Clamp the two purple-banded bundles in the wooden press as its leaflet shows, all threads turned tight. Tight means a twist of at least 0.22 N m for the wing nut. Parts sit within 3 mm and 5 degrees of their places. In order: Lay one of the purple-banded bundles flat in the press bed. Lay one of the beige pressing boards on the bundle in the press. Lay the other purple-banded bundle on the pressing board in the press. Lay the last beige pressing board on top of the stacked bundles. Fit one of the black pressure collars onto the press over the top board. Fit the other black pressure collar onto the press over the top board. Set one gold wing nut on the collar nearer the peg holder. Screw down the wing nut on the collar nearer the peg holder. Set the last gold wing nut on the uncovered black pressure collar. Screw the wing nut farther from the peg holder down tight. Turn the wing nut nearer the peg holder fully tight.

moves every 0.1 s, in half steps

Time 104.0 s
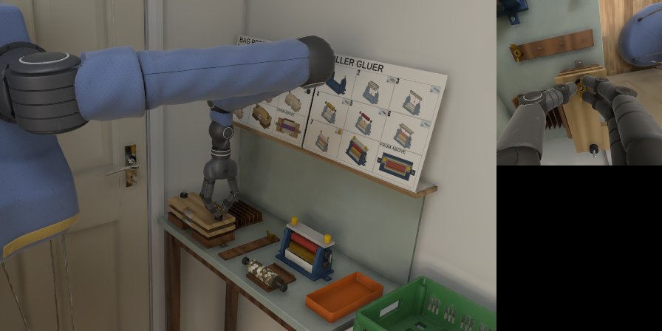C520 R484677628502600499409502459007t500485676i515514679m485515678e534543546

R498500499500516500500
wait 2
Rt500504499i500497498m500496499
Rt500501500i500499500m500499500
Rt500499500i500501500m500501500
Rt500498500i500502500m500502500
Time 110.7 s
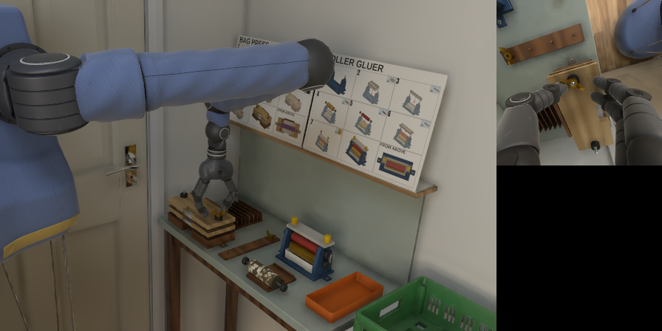C520 R481677627500600500405500468044t500467676i515533678m485533678e534544547

R507496474
R496502483t500498501
Rt500499500
hold
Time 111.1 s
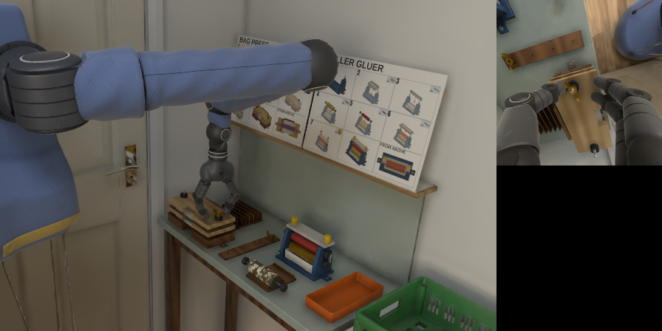C520 R481677625500600500405500468047t500464678i515533678m485533678e536544544

Rt500501499
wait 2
R499486507t500502499
R504474514
R510454516
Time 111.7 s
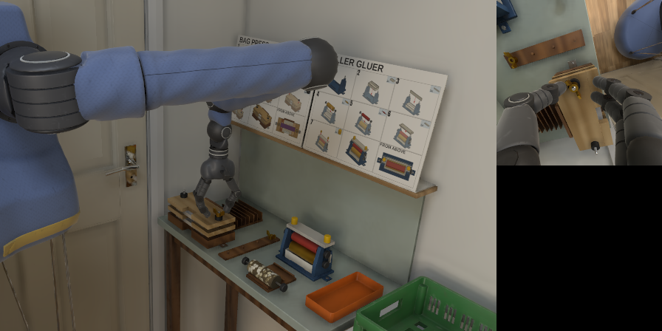C520 R482675626500600500405500468045t500465676i515533678m485533678e535543544

R522444514501496498500t500504500i500495499m500495499
R553460512501490498500t500511501i500487500m500487500e506474481
R583486514500486500500t500511501e508486478
R599500517500484500500t500511500i500489500m500490500e510494477
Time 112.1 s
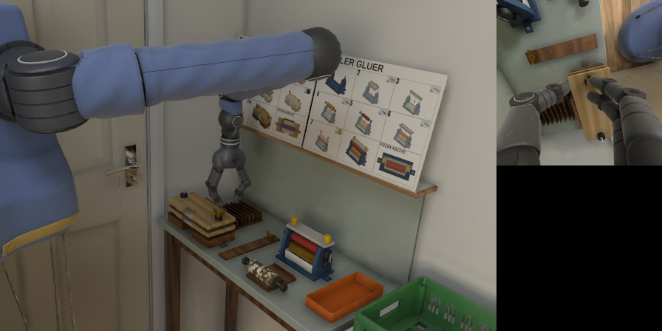C520 R490668629500600500407501463031t500472677i515526678m485526678e537537540

R605506517501484498500t500506498i500495498m500495498
R605506517501484498500t500504500i500497500m500497500
R602506517500484497500t500505499i500496499m500495499
R593512515501484496500t500501501i500499501m500500501
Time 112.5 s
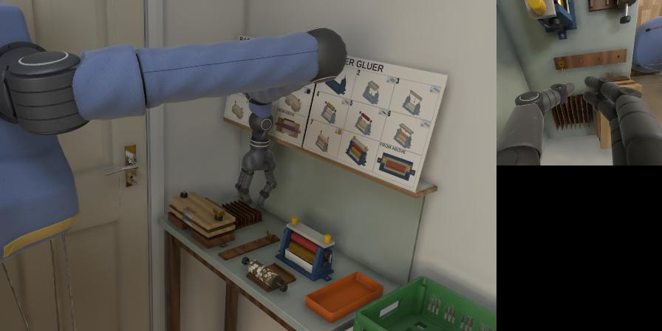C520 R516670633500600500413500451014t500481676i515518678m485518678e538537537

R582524513503484497500
R554550508501484498500e498526511
R527570505501486498500t500499500
R506564502501490496500
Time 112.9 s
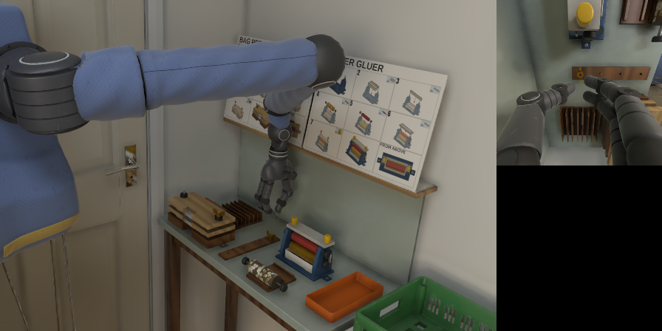C520 R529678635500600500418500442014t500481677i515518678m485518678e538542539

R497546500503494497500
R496520499
R497504497
hold
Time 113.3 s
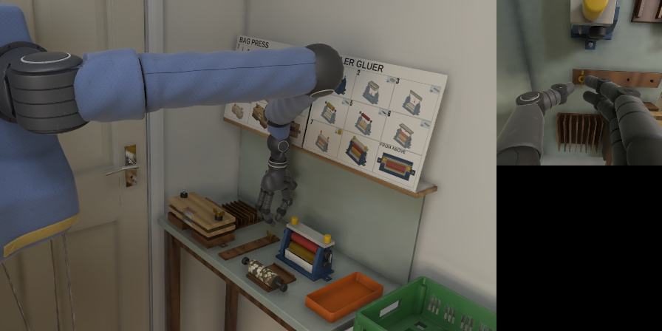C520 R529686635501600502421502439015t500481677i515518678m485518678e538546539

hold
hold
hold
hold
R496512499
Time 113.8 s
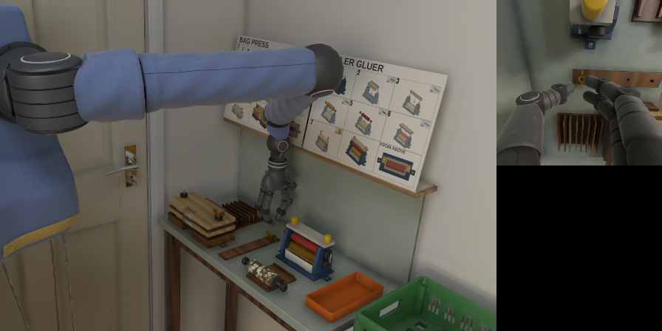C520 R529687635501600502421502439015t500481677i515518678m485518678e538546539

R496528499497498500500
R494540498
R496542499
R496540499
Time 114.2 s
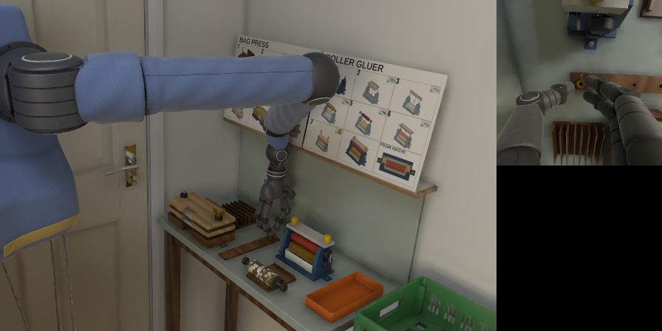C520 R529696635501600500421501438015t500481677i515518678m485518678e537551542

R496534499
R497520500e498514511
R496512499
R497502500
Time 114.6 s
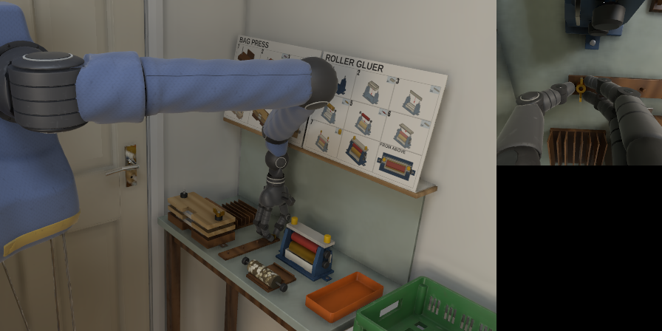C520 R529700635501600500421501438015t500480677i515517678m485518678e536554543

hold
Rt500504500i500496500m500496500
R497500500t500505500i500495500m500495500
Rt500501500i500495500
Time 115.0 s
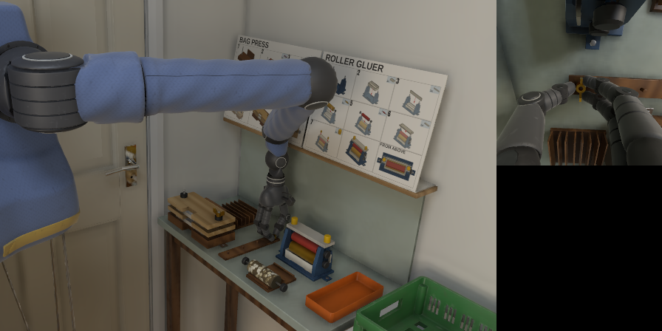C520 R529700635501600500421501438011t500482677i515515678m485516678e536554543

Rt500499500i500495500m500495500
Rt500504499i500498499m500498499
Rt500507497i500497498m500497498
hold
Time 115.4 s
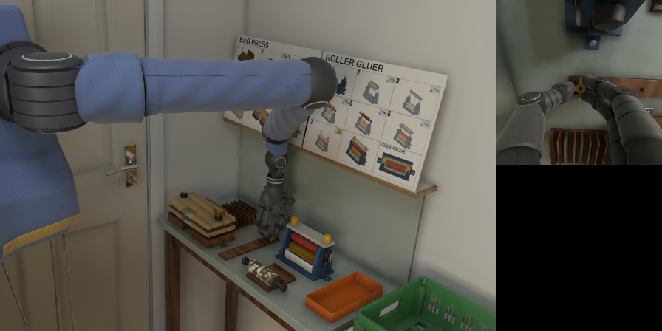C520 R529700635501600500421501438008t500483676i515513678m485514678e536554543

Rt500507498
Rt500504499i500497499
hold
hold
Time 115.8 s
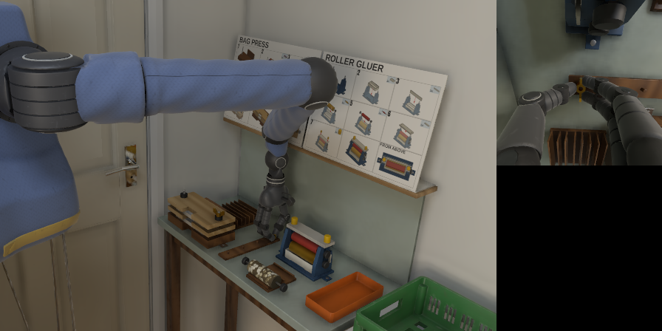C520 R529700635501600500421501438007t500484676i515513678m485514677e536554543

R497496500
R497492500
R497484500
R496472499
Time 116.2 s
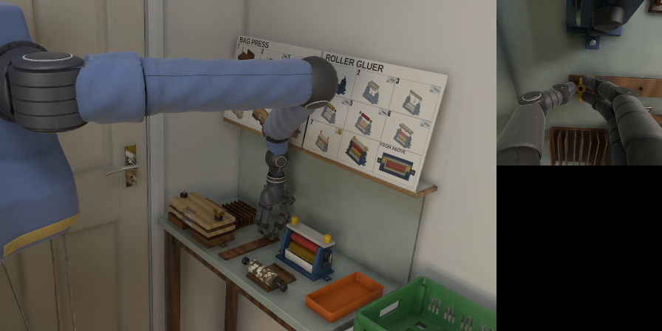C520 R529699635501600500421501439008t500484676i515513678m485514677e536554543

R493454502500498500500
R489436504500496500500
R482416508500490500500
R471406512500486500500e495442503
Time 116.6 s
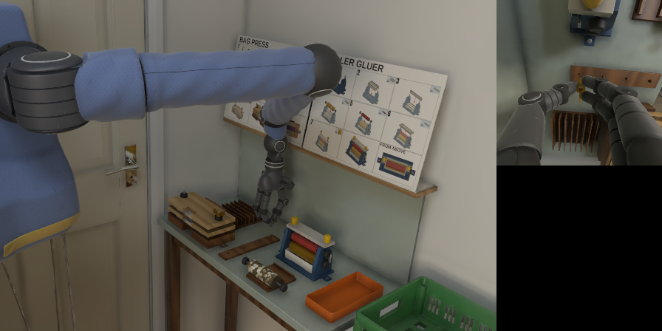C520 R526684636501600501425502434008t500484676i515513678m485514677e537546541

R459410517498484499500
R445424524498484499500
R426448533499484502500
R410466539499484502500
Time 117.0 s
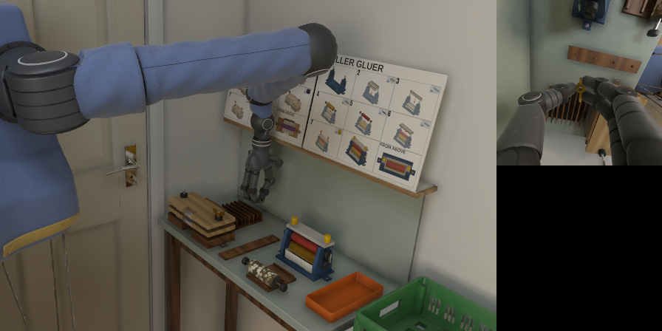C520 R513671642501600501433501426008t500484676i515513678m485514677e534536545

R398480544500482500500
R391490548500482500500e459494568
R387494547500484500500
R387492547500484500500
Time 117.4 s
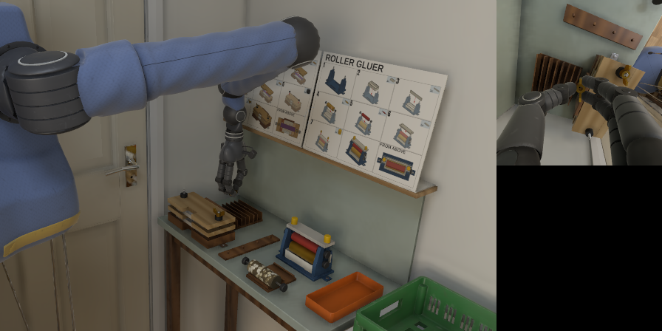C520 R490669652501600501443502418008t500484676i515513678m485514677e526534559

R387492547499484502500
R390494547499484502500
R388494549500484500500e440500572
R387494547502482501500
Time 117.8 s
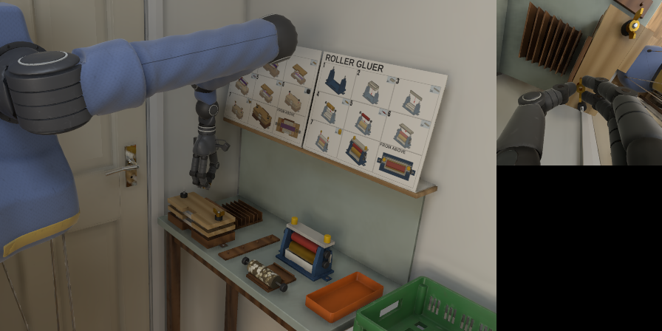C520 R470668661501600500452501412008t500484676i515513678m485514677e514534574

R391492546502484501500
R404492541500486500500
R427494532500490500500
R452496519502494501500
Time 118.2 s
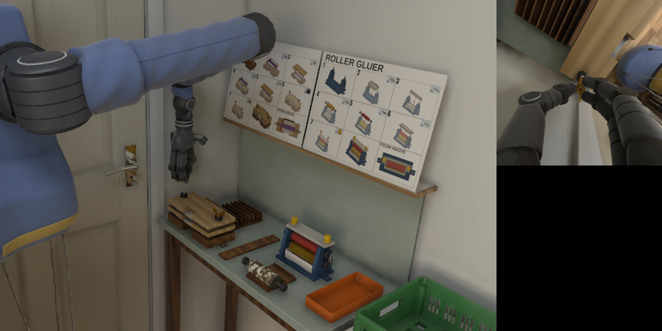C520 R450667670501600500461501408008t500484676i515513678m485514677e502535586

R478498507502496501500
R492498501
hold
hold
hold
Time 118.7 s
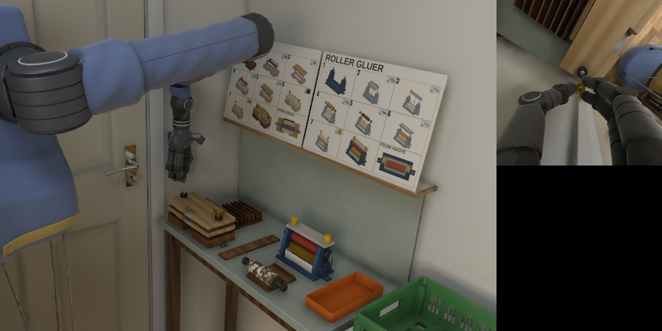C520 R447667671500600501463501407008t500484676i515513678m485514677e501535587

hold
hold
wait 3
R500500497501500498500
R504506495
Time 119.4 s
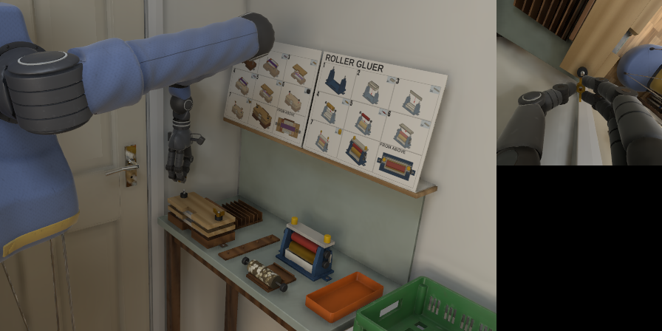C520 R448668671501600502463502407008t500484676i515513678m485514677e501535587

R509512492503500497500
R512518489503500497500
R512522489503500497500
R511522491503500497500
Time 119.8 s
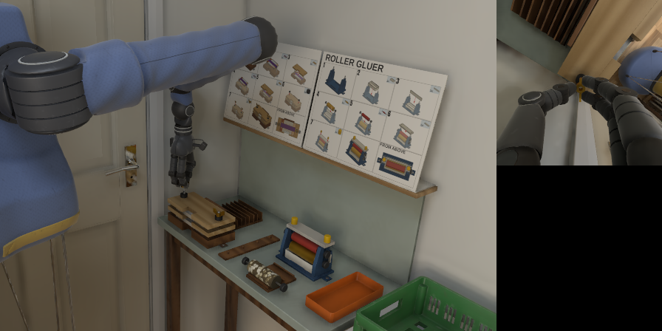C520 R450672669502600503463504407008t500484676i515513678m485514677e503537586

R504518495
R500516497e496508505
R497514500e493510508
R497514500500504500500
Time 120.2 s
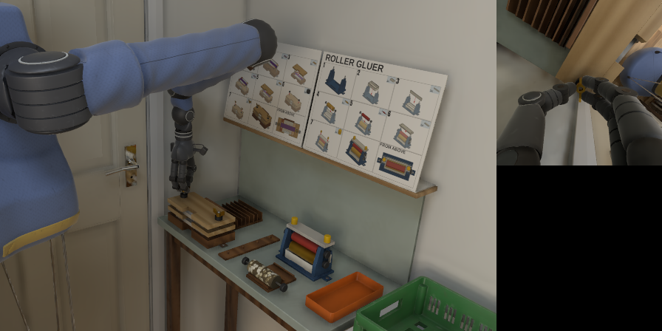C520 R451676668503600504463504407008t500484676i515513678m485514677e503539586

R498508499500522500500
R500502497500540500500
R500498497501540498500
R498498499501528498500
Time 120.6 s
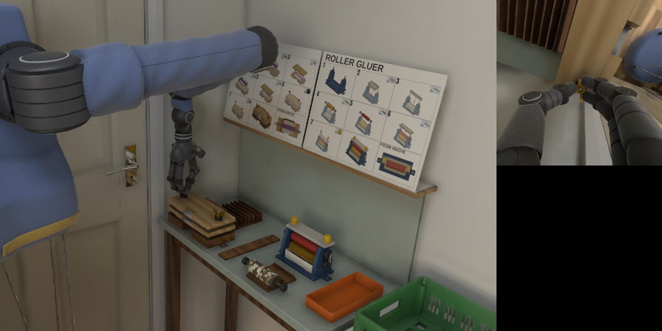C520 R451677668504600504442505419007t500484676i515512677m485515678e504543585

R498498499500514500500
Ri500499500m500494499
hold
hold
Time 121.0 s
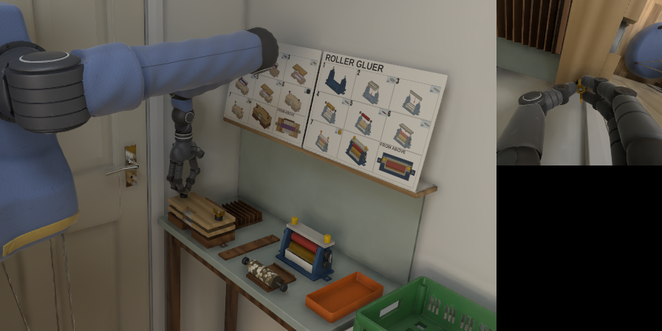C520 R451677668503600503438505421007t500484676i515512678m485515678e505544585

Rt500502500i500499500m500497499
Rt500501500i500500499m500500499
Rt500499500i500501500m500502500
Rt500497500i500503500m500503500
Rt500495500i500504500m500504500
Rt500492500i500510500m500508500
Rt500485500i500518501m500516500
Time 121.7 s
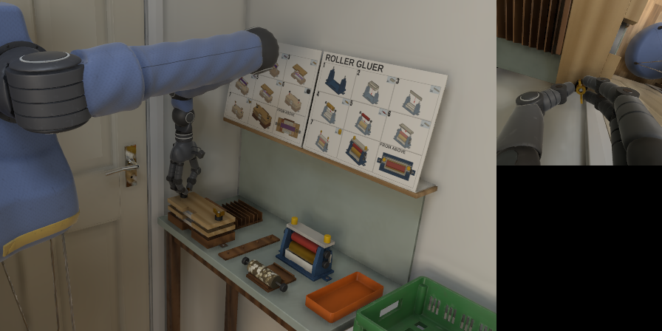C520 R452677668503600503438505421017t500479677i515517677m485521678e505544585

Rt500487500m500513500
Rt500491500m500508500
hold
Ri500502500
